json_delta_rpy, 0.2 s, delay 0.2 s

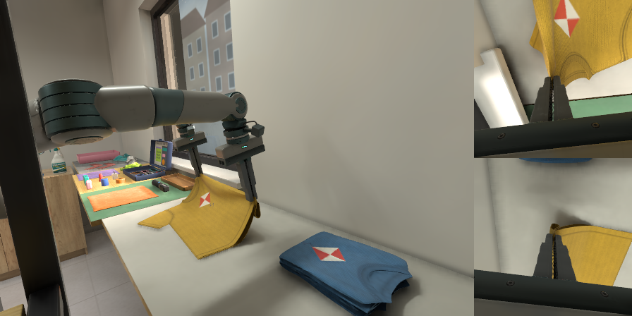R 772 -413 124, 19 3 -98, -97 -14 -19, 3. L 717 -30 127, 20 4 -98, -97 -14 -20, 4. Base. Camera 478 -1025 353, 38 91 -17, 92 -39 -6

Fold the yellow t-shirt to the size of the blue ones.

{"right": {"grip": 0.02}, "left": {"grip": 0.01}}
